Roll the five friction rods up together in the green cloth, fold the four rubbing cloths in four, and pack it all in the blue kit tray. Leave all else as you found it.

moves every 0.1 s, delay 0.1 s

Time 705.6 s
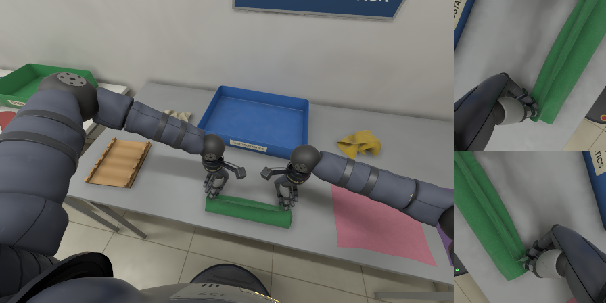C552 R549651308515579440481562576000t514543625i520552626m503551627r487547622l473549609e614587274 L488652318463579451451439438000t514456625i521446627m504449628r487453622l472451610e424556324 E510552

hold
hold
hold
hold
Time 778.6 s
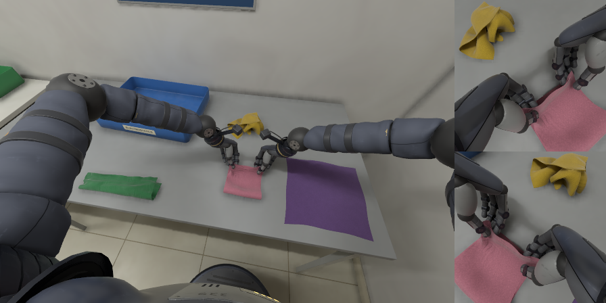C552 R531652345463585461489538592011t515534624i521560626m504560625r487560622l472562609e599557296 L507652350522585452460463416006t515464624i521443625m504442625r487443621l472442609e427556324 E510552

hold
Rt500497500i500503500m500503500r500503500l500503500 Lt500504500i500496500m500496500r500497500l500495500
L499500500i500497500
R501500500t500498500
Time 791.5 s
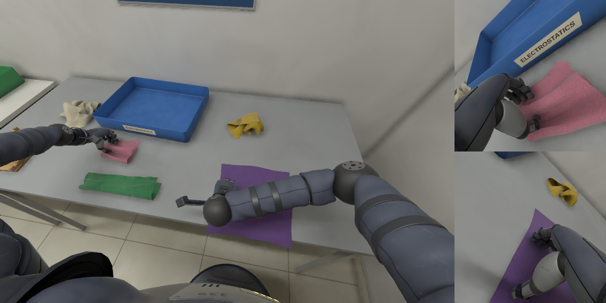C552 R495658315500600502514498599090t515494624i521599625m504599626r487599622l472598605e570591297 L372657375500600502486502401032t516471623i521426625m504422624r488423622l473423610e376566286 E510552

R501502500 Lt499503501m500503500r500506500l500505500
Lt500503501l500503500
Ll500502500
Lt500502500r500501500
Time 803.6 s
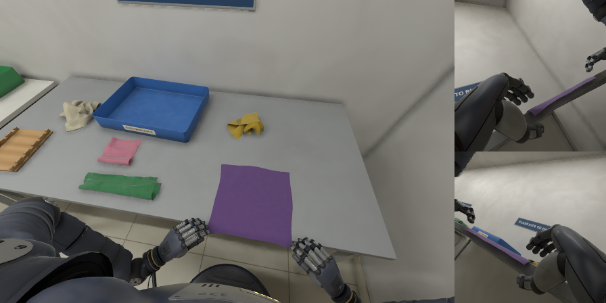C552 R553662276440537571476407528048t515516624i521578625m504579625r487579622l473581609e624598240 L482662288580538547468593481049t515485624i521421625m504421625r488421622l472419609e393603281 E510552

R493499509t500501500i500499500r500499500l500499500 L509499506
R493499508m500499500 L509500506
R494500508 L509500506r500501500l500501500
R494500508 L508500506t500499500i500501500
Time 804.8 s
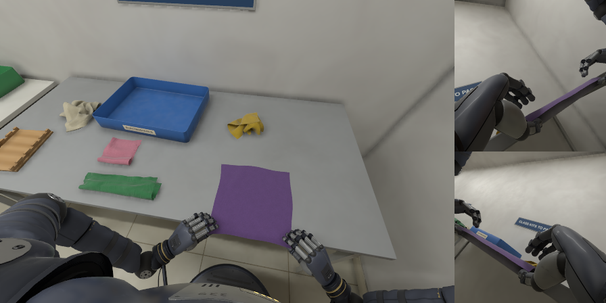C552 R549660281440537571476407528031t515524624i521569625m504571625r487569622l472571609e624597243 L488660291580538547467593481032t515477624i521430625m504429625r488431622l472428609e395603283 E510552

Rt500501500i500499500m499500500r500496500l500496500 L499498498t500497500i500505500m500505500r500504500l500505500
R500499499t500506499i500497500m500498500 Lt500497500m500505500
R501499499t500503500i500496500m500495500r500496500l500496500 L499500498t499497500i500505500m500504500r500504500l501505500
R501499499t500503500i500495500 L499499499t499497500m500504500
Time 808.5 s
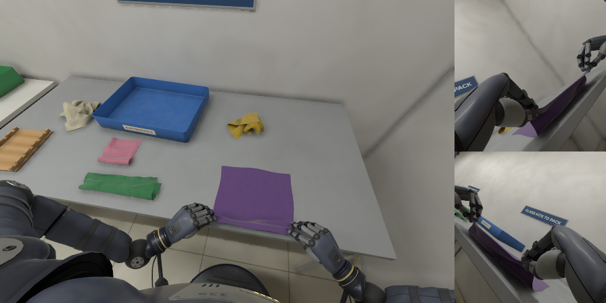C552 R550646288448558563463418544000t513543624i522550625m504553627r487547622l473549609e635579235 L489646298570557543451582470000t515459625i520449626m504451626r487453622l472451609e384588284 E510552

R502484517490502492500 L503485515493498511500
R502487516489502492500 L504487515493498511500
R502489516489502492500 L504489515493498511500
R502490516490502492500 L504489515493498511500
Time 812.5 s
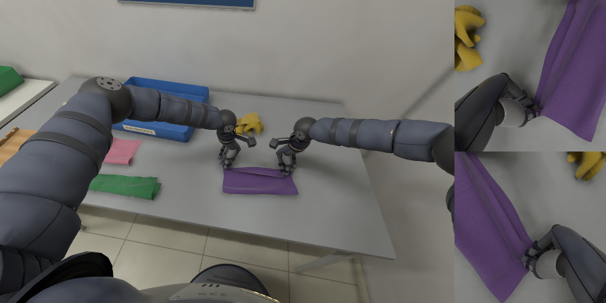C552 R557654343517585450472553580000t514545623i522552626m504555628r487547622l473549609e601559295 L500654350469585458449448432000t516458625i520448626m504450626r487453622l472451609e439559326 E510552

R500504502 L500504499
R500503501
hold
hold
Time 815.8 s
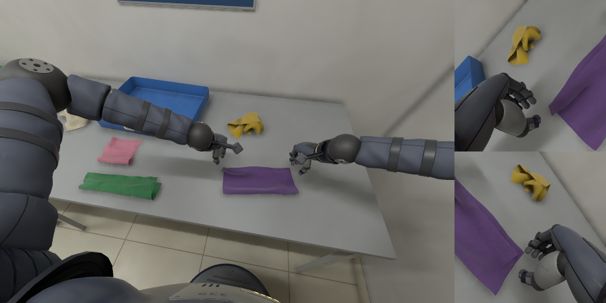C552 R563639339502600492474509596030t515524624i521569625m504569625r487570622l472571609e624552274 L493639349497600491467491406019t515470624i521436625m504436625r487435622l472433609e416548321 E510552

hold
hold
R500500499501499501500 L499500496503503498500t500501500m500499500
R499500499503498501500 L498501493506505496500t500502500i500499500m500498500r500499500l500499500
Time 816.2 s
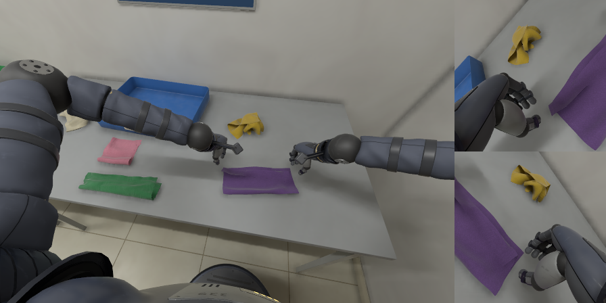C552 R563639339502600492473508596030t515524624i521569625m504569625r487570622l472571609e624552274 L493639348498600493465493407020t515470624i521436625m504436625r487435622l472433609e415549320 E510552

R497499497505498501500 L497502489509507494500
R495499496505498502500e503504494 L497503488511509493500t500502500i500498500m500498500r500498500l500498500e480514491
R493499497506497502500 L497504488512510493500
R491499497506497502500 L498505490512510493500t500502500i500498500m500498500r500498500l500498500
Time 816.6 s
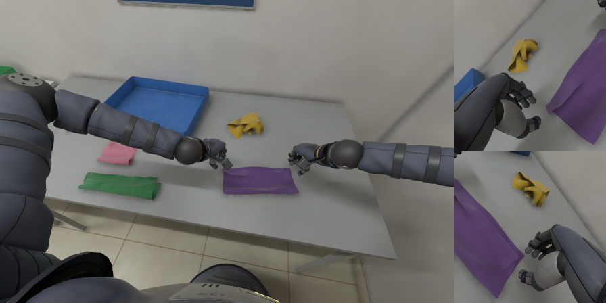C552 R561639339500600500469500595030t515524624i521569625m504569625r487570622l472571609e626554271 L492640344508599508454511412024t515473624i521434625m504434625r487433622l472431609e407555317 E510552

R489500496506497502500 L498506492511510492500
R487500496506497502500 L498507493511510492500t500502500i500498500r500498500l500498500
R486500496506497502500 L498507493512510493500m500499500
R485500495506497502500 L499507495512510493500i500498500m500498500r500498500l500498500
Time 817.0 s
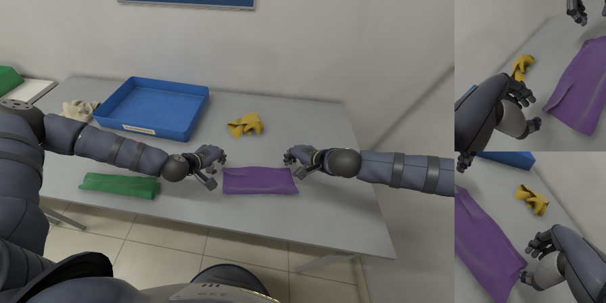C552 R556639337496600509465491593030t515524624i521569625m504569625r487570622l472571609e627558269 L492643341521595523444531423028t515475624i521432625m504432625r487431622l472429609e398565310 E510552

R484500495506497502500 L499508497512510492500e486521483
R483500495506497503500 L500509498512510492500t500501500
R481502495509496504500 L501509498510509492500
R479503494512495506500 L502510500508508492500t500501500i500499500l501499500
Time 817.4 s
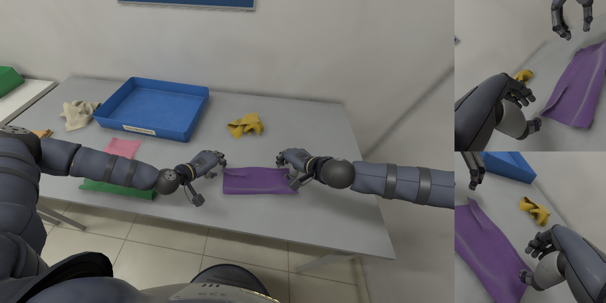C552 R548639336492598519461479590030t515524624i521569625m504569625r487570622l472571609e627566268 L492647340535587534438549439030t515475624i521430625m504430625r487430622l472428609e393574302 E510552

R477503493512494506500 L504510502507507492500
R477503494511495505500 L505510502506506493500
R481502496509496504500 L504508502505505495500
R488501497506497503500 L503506502503503497500
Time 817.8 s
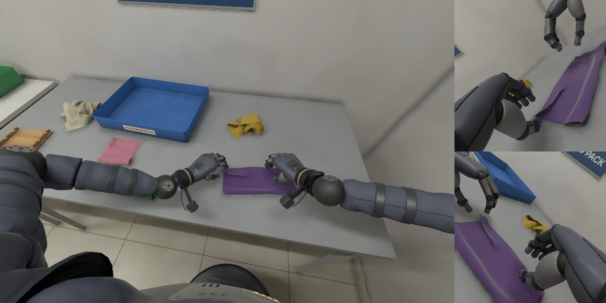C552 R538640334482593534457462582030t515524624i521569625m504569625r487570622l472571609e626577264 L494651341546580538438560449031t515476624i521430625m504430625r487430622l473427609e392582298 E510552

R494501498 L502503501501502498500
L501500500
hold
hold
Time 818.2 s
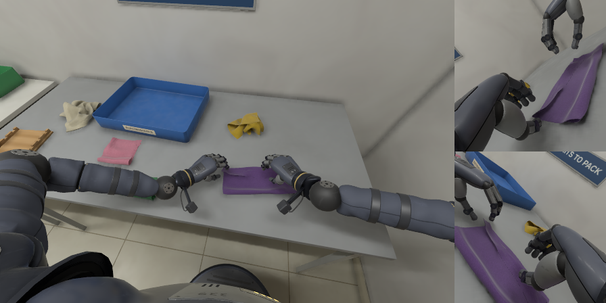C552 R537640333481591535457460581030t515524624i521569625m504569625r487570622l472571609e625579263 L495652341548579538438561451031t515476624i521430625m504430625r487430622l473427609e392583298 E510552

R498500500503499502500 L501500500
R496500499506498504500e500510492 L502500501
R494502498507497504500 L503501502
R492502498507497504500 L504501503501500500500
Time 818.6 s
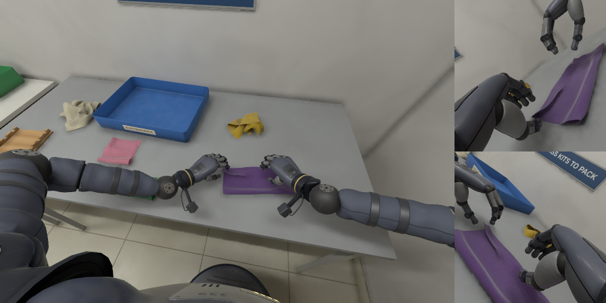C552 R535640333476588541456452576030t515524624i521569625m504569625r487570622l472571609e625582261 L496652342548579538438562451031t515476624i521430625m504430625r487430622l473427609e393583299 E510552

R490503499507498504500 L505501503
R490502500506498503500 L506501503
R490502500505498503500 L506501504
R491502501505498503500 L507500504l500501500
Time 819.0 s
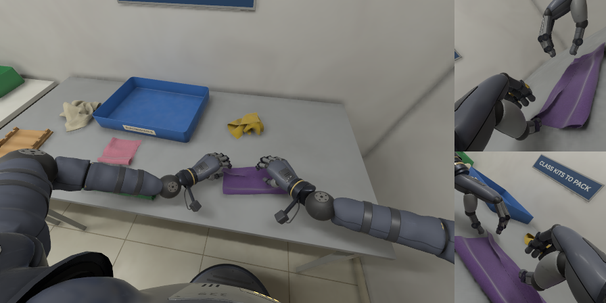C552 R530641333470583548457444570030t515524624i521569625m504569625r487570622l472571609e623589258 L498652343548579539438562451031t515476624i521430625m504430625r487430622l473427609e395585300 E510552

R492502501 L508500505i500501500
R493501501 L508500505i500499500
R494501501 L506500504t501496500i500502500m500501500r500505500l500505500e507500506
L503500503t500501500i500499500m501500500r500501500l500501500
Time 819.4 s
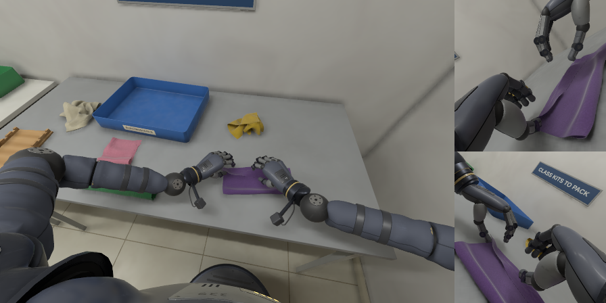C552 R527642334468581550457441568030t515524624i521569625m504569625r487570622l472571609e621592258 L501652345548579539438562451030t515475624i521430625m504430625r487431622l473429609e398585302 E510552

R499500500 Lt501496500i500503500m500501500r500504500l500504500
L501500500t500502500i500501500m500500501r500498500l500497500
Lm500500501
Li500499500m500499500
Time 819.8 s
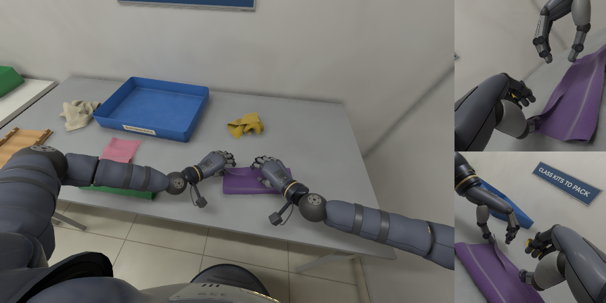C552 R527642334468581550457441568030t515524624i521569625m504569625r487570622l472571609e621593258 L502652346548579539438562451029t515475624i521431625m504431626r487431622l473429609e398585303 E510552

Lm500500499
Lt500498500i500502500m500502499r500502500l500502500
L500500499500500501500t501496500r500506500l500507500
L499500499t500498500m500503500r500504500l500503500
L499500499t500499500m500501500r500504500l500504500
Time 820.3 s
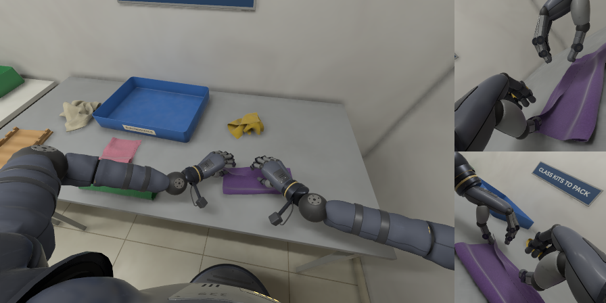C552 R527642334468581550457441568030t515524624i521569625m504569625r487570622l472571609e621593258 L502652346548579539438561451025t515473624i521433625m504433625r487435622l473433609e398585303 E510552

L498501499t500494499i500504499m500502500r500503500l500503500
L498501499t500497500i500504500m500504500r500501500l500502500
L498501499t500497500m500504500r500502500l500503500
L499501499t500498501i500503501m500504500l500502500
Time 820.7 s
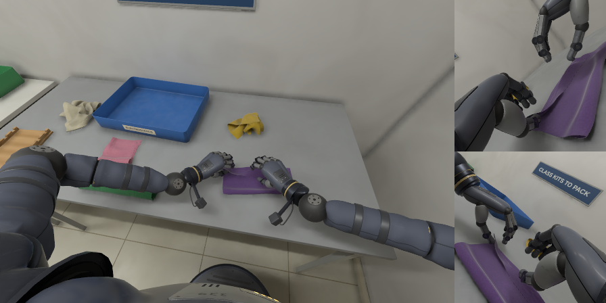C552 R527642334468581550457441568030t515524624i521569625m504569625r487570622l472571609e621593258 L501653345548579539438561451018t515470624i521437625m504437625r487437622l472436609e398585302 E510552

L499501499i500503500m500503500
L498501499t500499500i500501500m500501500r500504500l500504500
L498502499t500492498i500504499m500503500r500506500l500505500
L499501499t500497499i500502500m500501500
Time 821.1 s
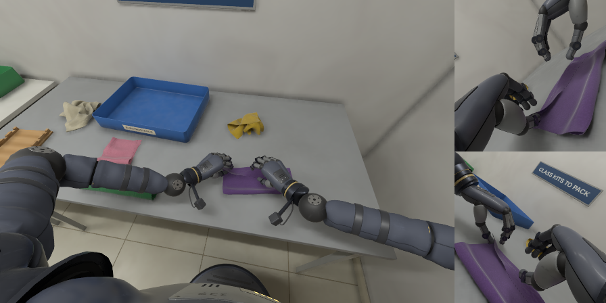C552 R527642334468581550457441568030t515524624i521569625m504569625r487570622l472571609e621593258 L500653345548579539438561451012t515466624i521440625m504439625r487442622l472440609e398585302 E510552

Lt500493498i500504499m500501499
Lt500501501i500502500m500503500r500504500l500504500
Lt500500501i500504500m500504500r500506500l500505500
Lt500500502i500503501m500504501r500506500l500506500
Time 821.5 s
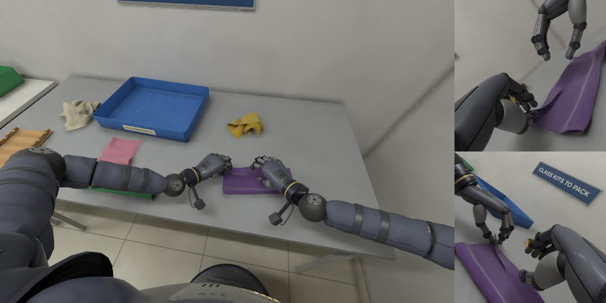C552 R527642334468581550457441568030t515524624i521569625m504569625r487570622l472571609e621593258 L500654345548579539438561451005t515463624i521444625m504443625r487448622l472445609e397585302 E510552

Lt500497500i500504500m500504500r500506499l500506500
Lt500496500i500505500m500505500
Lt500495500i500505500m500505500
Li500505499m500505500
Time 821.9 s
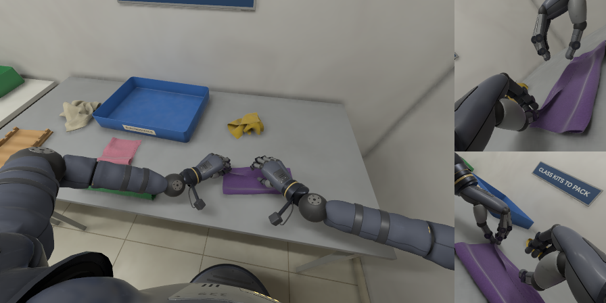C552 R527642334468581550457441568030t515524624i521569625m504569625r487570622l472571609e621593258 L500653345548579539438561451000t515461625i521447626m504448625r487453621l472451609e397585302 E510552

Lt500494500i500506498m500505500
Lt500493499
Lt500493498i499504499m500502499
Lt501486495i498508497m500504497
Lt502480492i498512496m501505497
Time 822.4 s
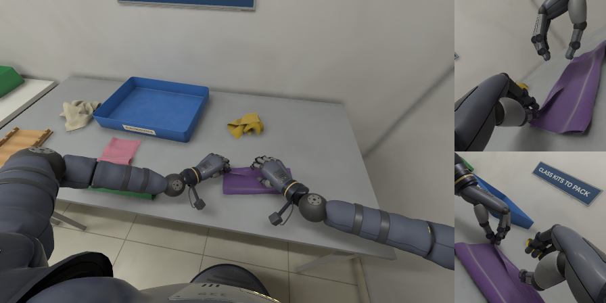C552 R527642334468581550457441568030t515524624i521569625m504569625r487570622l472571609e621593258 L500653345548579539438561451000t515460626i522449626m504451626r487453621l472451609e397585302 E510552

Lt502479491i499512495m501506497
hold
Lt503480492
L500498500498500500500
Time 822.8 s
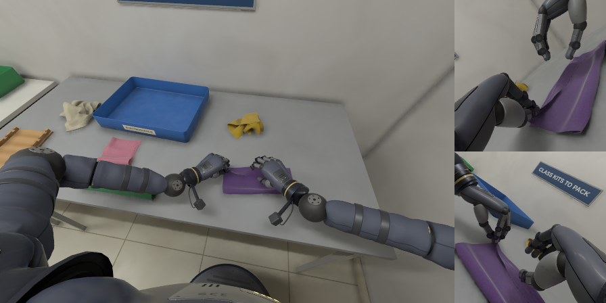C552 R527642334468581550457441568030t515524624i521569625m504569625r487570622l472571609e621593258 L500653345548579539438561451000t514457624i522454624m504451626r487453621l472451609e397585302 E510552

L500495501496500501500
L500492502495500503500
L501491502494500504500
L501490502493500504500
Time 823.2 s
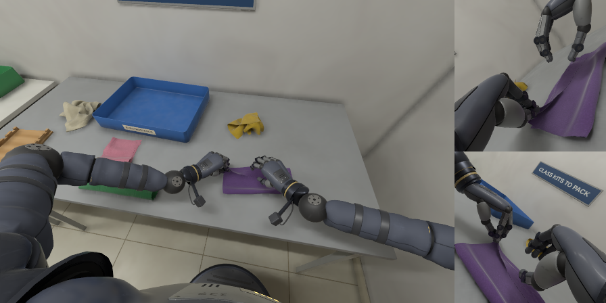C552 R527642334468581550457441568030t515524624i521569625m504569625r487570622l472571609e621593258 L500651345546582534436557448000t513457624i522454624m504451626r487453621l472451609e397581303 E510552

L501490502492501503500
L501491502494501503500
L501493501496501502500
hold
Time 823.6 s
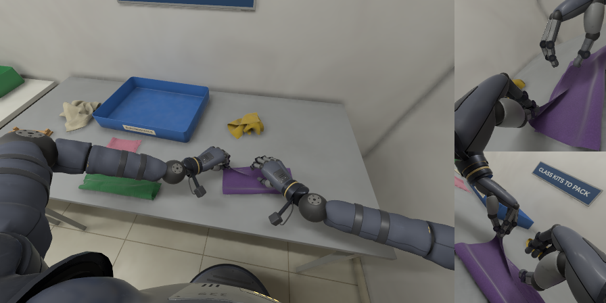C552 R527642334468581550457441568030t515524624i521569625m504569625r487570622l472571609e621593258 L500647346542587525433548443000t513457624i522454624m504451626r487453621l472451609e398574307 E510552

L500499500499500501500
hold
hold
hold
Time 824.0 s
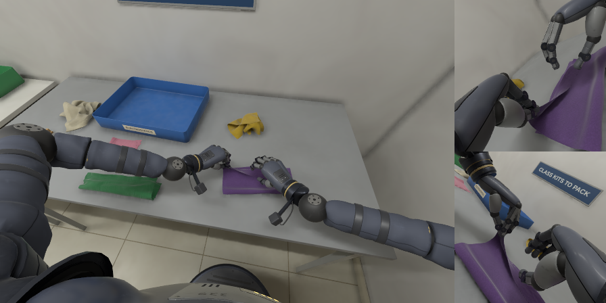C552 R527642334468581550457441568030t515524624i521569625m504569625r487570622l472571609e621593258 L501647346541588524433547443000t513457624i522454624m504451626r487453621l472451609e398573307 E510552

R496500501500503500500t500499500i500501500m500501500r500501500l500501500
R492501502500506500500t500497500i500503500m500503500r500503500l500503500
R488504504500508500500
R487506506500509500500t500497500i500503500m500503500r500503500l500503500e483513512
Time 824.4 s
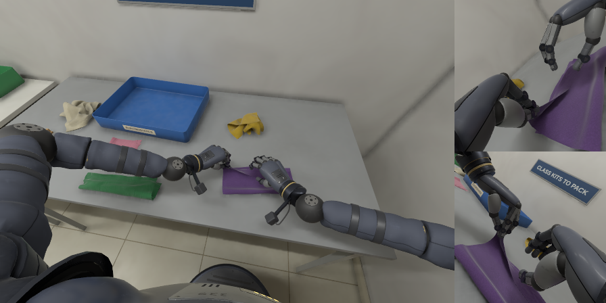C552 R525642334471581551461441571033t514523624i521571625m504571625r487572622l472573609e618596260 L500647346541588524433547443000t513457624i522454624m504451626r487453621l472451609e398573307 E510552

R487508507500509500500
R489509507500509499500t501498500i500502500m500502500r500502500l500502500
R490509507500508499500
R491509508501507500500
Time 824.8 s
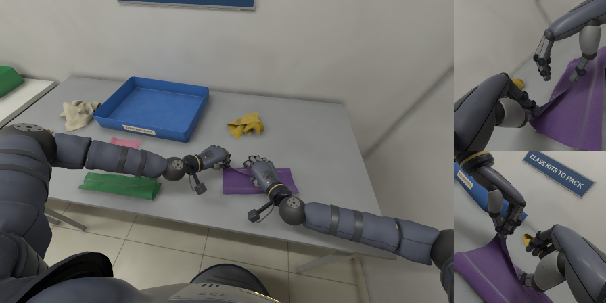C552 R520646338479581554470442576038t515520624i521574625m504574625r487574622l472576609e610602264 L500647346541588524433547443000t513457624i522454624m504451626r487453621l472451609e398573307 E510552

R492511508501506500500t500499500
R494512507500504500500
R496510509500503500500
R499507511500503500500
